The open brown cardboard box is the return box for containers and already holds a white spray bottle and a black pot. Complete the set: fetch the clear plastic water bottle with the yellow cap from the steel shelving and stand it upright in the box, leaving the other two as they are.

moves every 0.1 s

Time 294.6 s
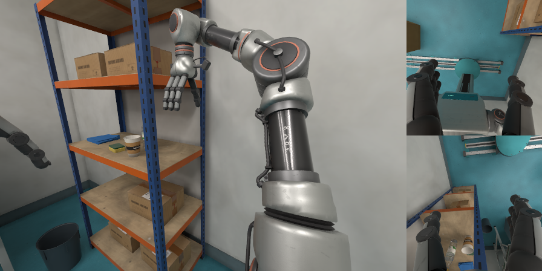C514 R486508386500600500449500414126t500425645i523574647m500574647r477574647e541490338 L420529297500600500551500586126t500576645i523426647m500426647r477426647e424494217

hold
B500496501
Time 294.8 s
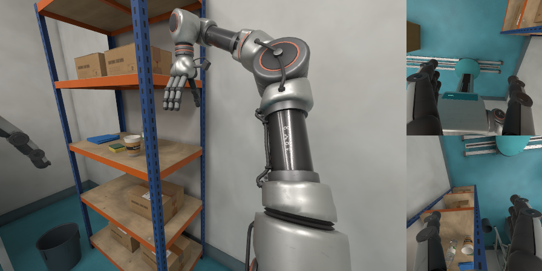C514 R486508386500600500449500414126t500425645i523574647m500574647r477574647e541490338 L419529297500600500551500586126t500576645i523426647m500426647r477426647e424494217

B500486504
B500473508
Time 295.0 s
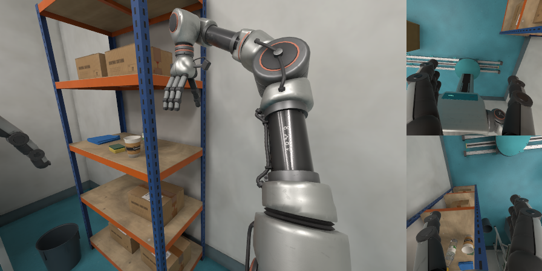C514 R486508386500600501449501414126t500425645i523574647m500574647r477574647e542490337 L420529297500600500551499586126t500576645i523426647m500426647r477426647e424494217

B500460511
B500450513
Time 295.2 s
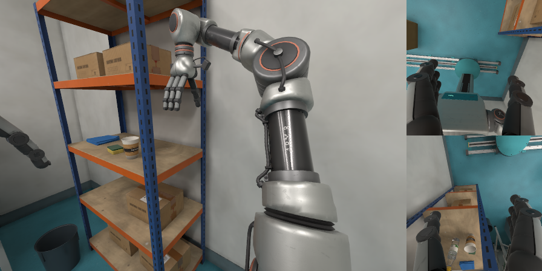C514 R486508386500600500449500414126t500425645i523574647m500574647r477574647e541490335 L420529297500600500551500586126t500576645i523426647m500426647r477426647e423494215

B499443515
B498440516
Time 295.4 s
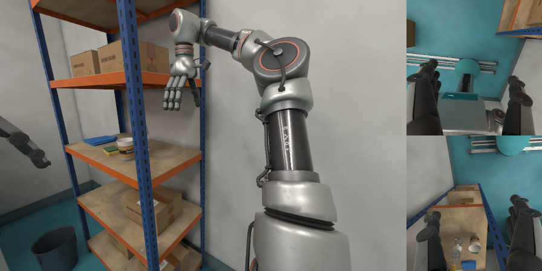C514 R486509386500600500449500414126t500425645i523574647m500574647r477574647e540490334 L420529297500600500551500586126t500576645i523426647m500426647r477426647e422494214

B498441516
B498446515
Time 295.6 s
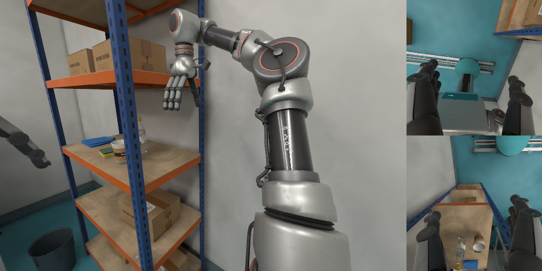C514 R486509386500600500449500414126t500425645i523574647m500574647r477574647e540490335 L419529297500600500551500586126t500576645i523426647m500426647r477426647e422494214

B497453513
B497462511
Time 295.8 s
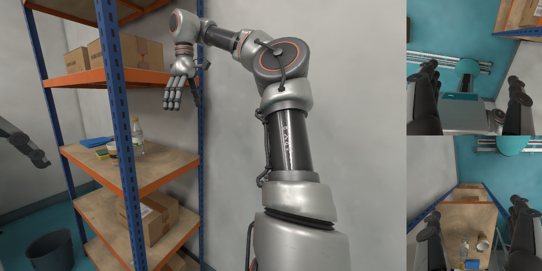C514 R486509386500600500449500414126t500425645i523574647m500574647r477574647e540490335 L419529297500600500551500586126t500576645i523426647m500426647r477426647e423494215

B498473507
B499487503
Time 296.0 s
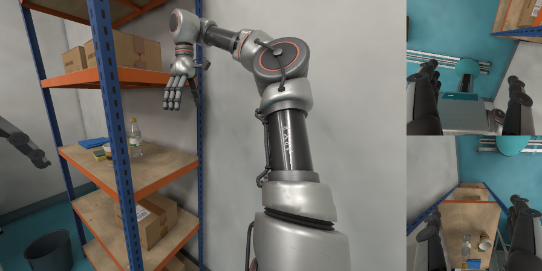C514 R486509386500600500449500414126t500425645i523574647m500574647r477574647e540490336 L419529297500600500551500586126t500576645i523426647m500426647r477426647e423494216

hold
hold
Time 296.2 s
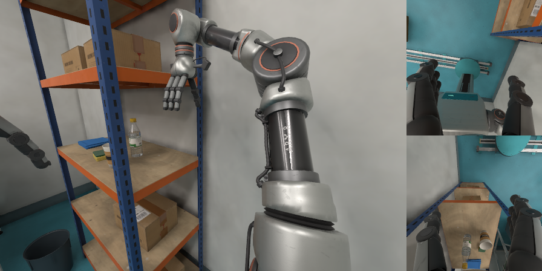C514 R486509386500600500449500414126t500425645i523574647m500574647r477574647e541490337 L419529297500600500551500586126t500576645i523426647m500426647r477426647e424494217

hold
hold
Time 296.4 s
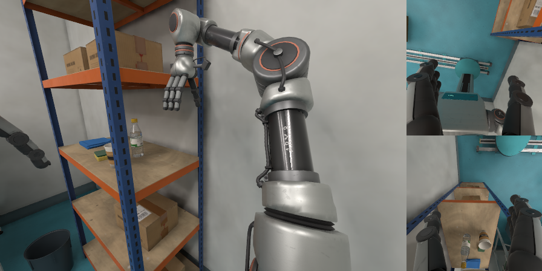C514 R486508386500600500449500414126t500425645i523574647m500574647r477574647e542490338 L419529297500600500551500586126t500576645i523426647m500426647r477426647e424494217

hold
hold
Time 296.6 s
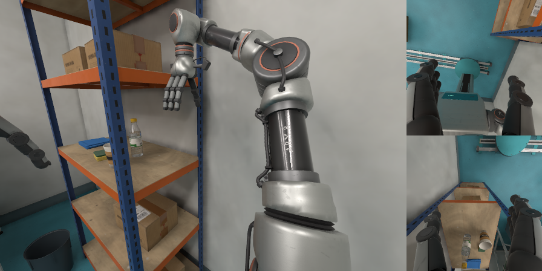C514 R486509386500600500449500414126t500425645i523574647m500574647r477574647e541490337 L419529297500600500551500586126t500576645i523426647m500426647r477426647e424494216

hold
R499500499
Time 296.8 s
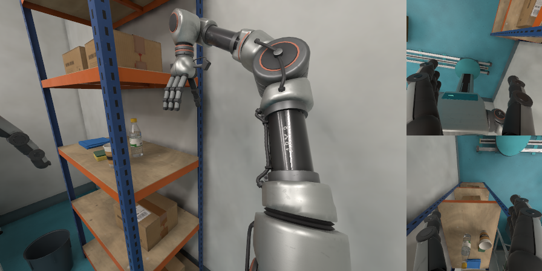C514 R486508386500600500449500414126t500425645i523574647m500574647r477574647e541490338 L419529297500600500551500586126t500576645i523426647m500426647r477426647e424494217

R499505502498502501500t500506500i500494500m500494500r500494500
R498511504496505503500t500511500i500489500m500489500r500489500
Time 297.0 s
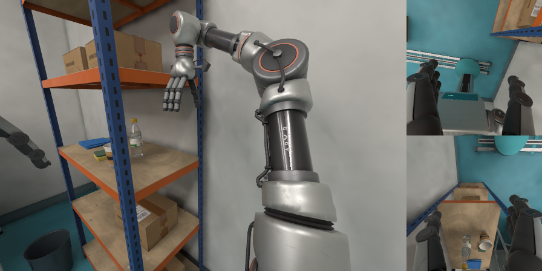C514 R485510387499600498447498415124t500428646i523570647m500570647r477570647e541490338 L419529297500600500551500586126t500576645i523426647m500426647r477426647e424494217

R496518506495508505500t500511500i500489500m500489500r500489500
R494523507493511506500t500509499i500490499m500490499r500490499
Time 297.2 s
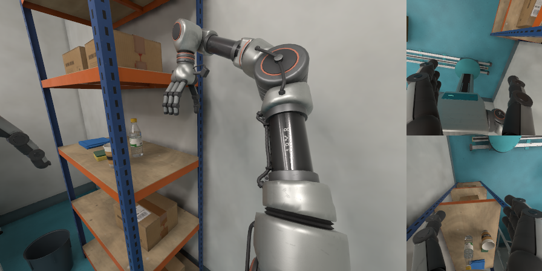C514 R484514388494600494441492420109t500435646i523562647m500562647r477562647e543492340 L419529297500600500551500586126t500576645i523426647m500426647r477426647e424494217

R494525507491513507500t500507499i500489499m500489499r500489499
R494525506491514508500t500506500i500489500m500489500r500489500
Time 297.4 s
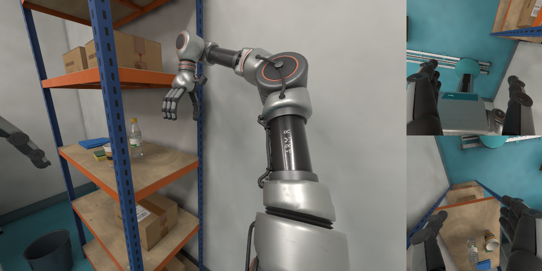C514 R483520389488599488434483427099t500439645i523555646m500555646r477555646e545495343 L419529297500600500551500586126t500576645i523426647m500426647r477426647e424494217

R494523505491514508500t500506500i500488500m500488500r500488500
R494521504491514508500t500507500i500487500m500487500r500487500
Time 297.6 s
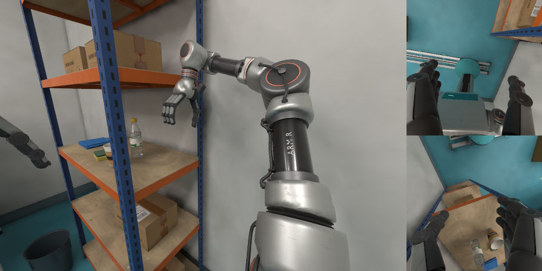C514 R481525390481597483427474436089t500442645i523549647m500549647r477549647e549498346 L419529297500600500551500586126t500576645i523426647m500426647r477426647e424494217

R493520504491515508500t500508500i500489500m500489500r500489500
R493519504492515509500t500509499i500495500m500495500r500495500
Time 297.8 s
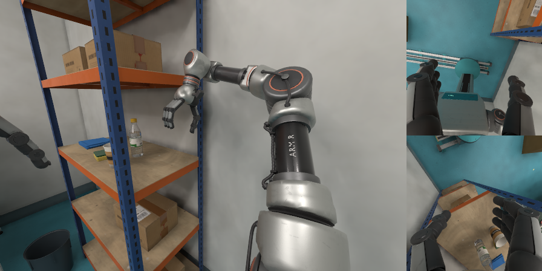C514 R479530391473594479422465448078t500446645i523542647m500542647r477542647e552501348 L419529297500600500551500586126t500576645i523426647m500426647r477426647e424494217

R492517504492515509500t500510499i500497500m500497500r500497500
R491515504492514509500t500510500
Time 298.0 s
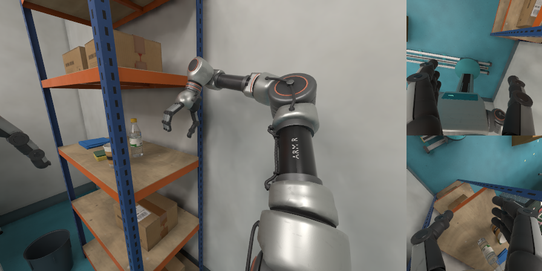C514 R477533392464590477419457459072t500451645i523541647m500541647r477541647e556504350 L419529297500600500551500586126t500576645i523426647m500426647r477426647e424494217

R489514505492514509500t500502500i500497500m500497500r500497500
R488513506492514509500t500513499i500491499m500491499r500491499
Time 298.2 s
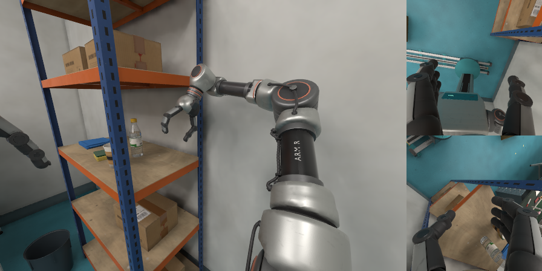C514 R474536393455586476419449471068t500454645i523539646m500539646r477539646e559508352 L419529297500600500551500586126t500576645i523426647m500426647r477426647e424494217

R487511507492514510500t500503500i500499500m500499500r500499500
R487510507492514510500t500508500i500498500m500498500r500498500
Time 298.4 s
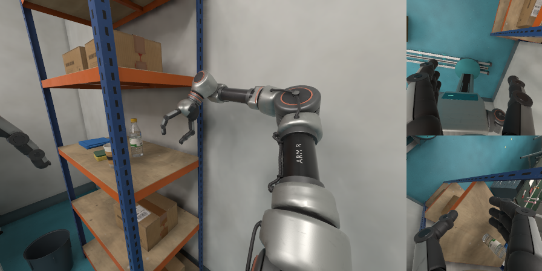C514 R471538394446581476420442483060t500459645i523536646m500536646r477536646e562511353 L419529297500600500551500586126t500576645i523426647m500426647r477426647e424494217

R486509508493514510500t500499500i500504500m500504500r500504500
R484508508493514511500i500503500m500503500r500503500
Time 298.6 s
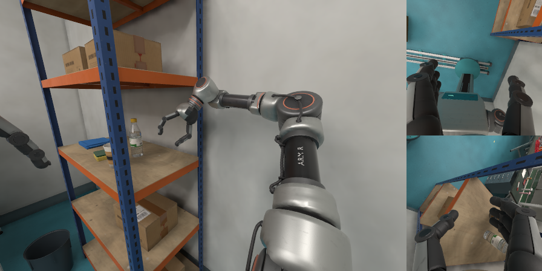C514 R467540396438575478424435495060t500460645i523538646m500538646r477538646e564514355 L419529297500600500551500586126t500576645i523426647m500426647r477426647e424494217

R482507508493513511500t500498500
R482506509493513511500
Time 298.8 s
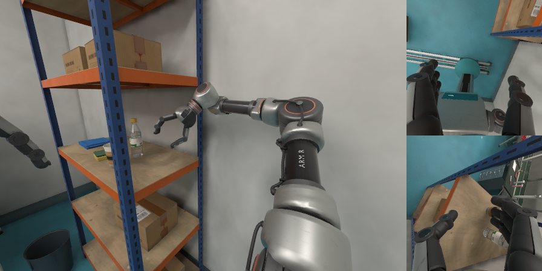C514 R463542398430568480430429507063t500459645i523539646m500539646r477539646e567518356 L419529297500600500551500586126t500576645i523426647m500426647r477426647e424494217

R481505509493513512500
R481504508493512513500
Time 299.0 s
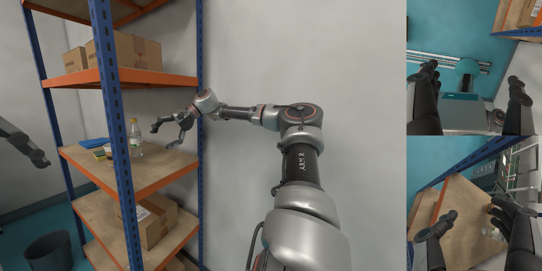C514 R458542400422560484438424518063t500459645i523539646m500539646r477539646e568522358 L419529297500600500551500586126t500576645i523426647m500426647r477426647e424494217

R480503508492512513500
R479502509492512513500e506523509
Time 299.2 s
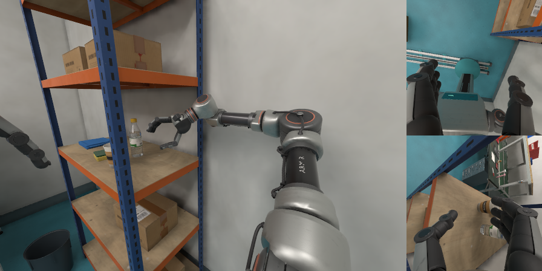C514 R454543402415551488447420528063t500459645i523539646m500539646r477539646e570526359 L419529297500600500551500586126t500576645i523426647m500426647r477426647e424494217

R479502509493512513500e504524510
R480503509493512513500
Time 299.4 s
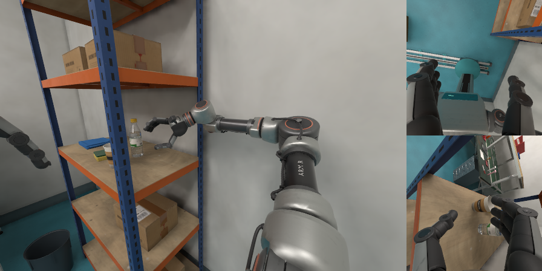C514 R449543404410542493458417537063t500459645i523539646m500539646r477539646e570531362 L419529297500600500551500586126t500576645i523426647m500426647r477426647e424494217

R480502509492511513500
R479502510491511513500
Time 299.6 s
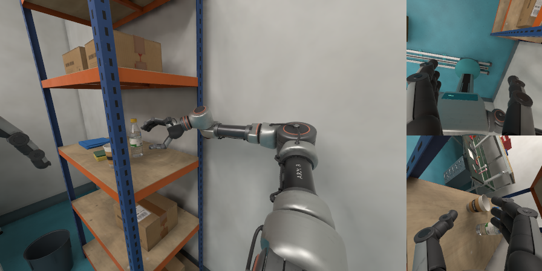C514 R444543407406533498470416546063t500459645i523539646m500539646r477539646e570536364 L419529297500600500551500586126t500576645i523426647m500426647r477426647e424494217

R479502511491512512500
R480502512491512512500
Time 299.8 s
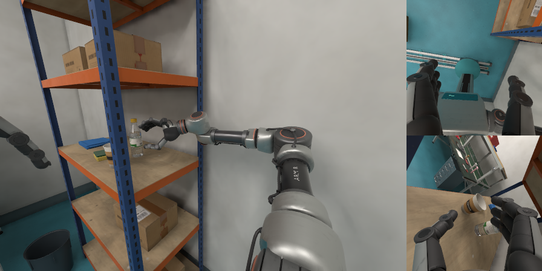C514 R439544409403525505482418554063t500459645i523539646m500539646r477539646e569539365 L419529297500600500551500586126t500576645i523426647m500426647r477426647e424494217

R481502512491512511500
R482503514490512510500
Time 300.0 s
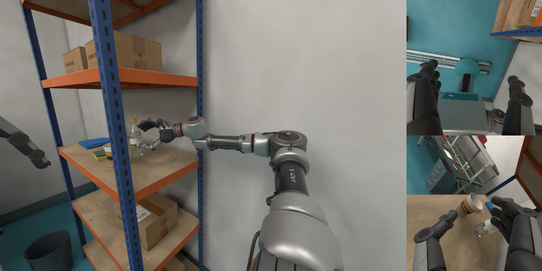C514 R436544412402519511491420560063t500459645i523539646m500539646r477539646e568543367 L419529297500600500551500586126t500576645i523426647m500426647r477426647e424494217

R483503515489512510500
R484503516489513509500
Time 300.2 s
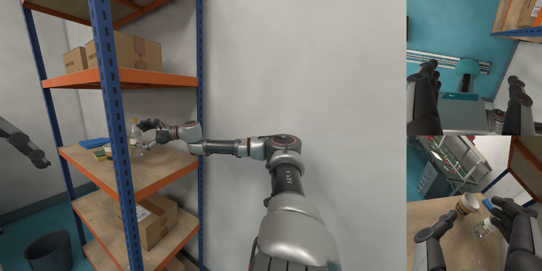C514 R431545416403512520505427568063t500459645i523539646m500539646r477539646e565546369 L419529297500600500551500586126t500576645i523426647m500426647r477426647e424494217

R486503517489513507500
R488502518488513506500
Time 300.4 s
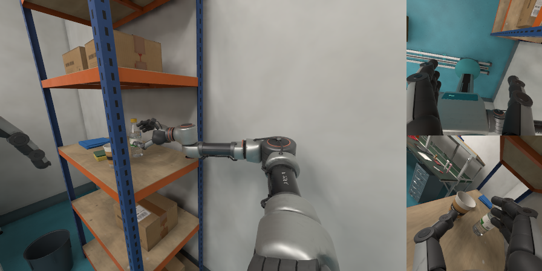C514 R429545419404510527513432572063t500459645i523539646m500539646r477539646e562549371 L419529297500600500551500586126t500576645i523426647m500426647r477426647e424494217

R490500519487513505500
R492499521488513504500
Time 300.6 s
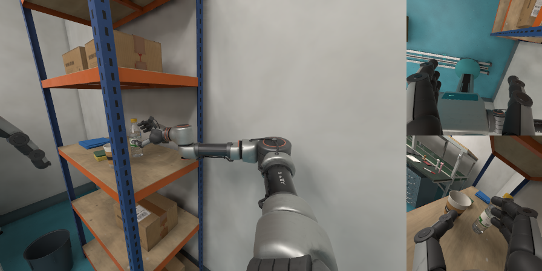C514 R427545425408510537525443578063t500459645i523539646m500539646r477539646e559549372 L419529297500600500551500586126t500576645i523426647m500426647r477426647e424494217

R493498521488513503500
R494497522487514503500
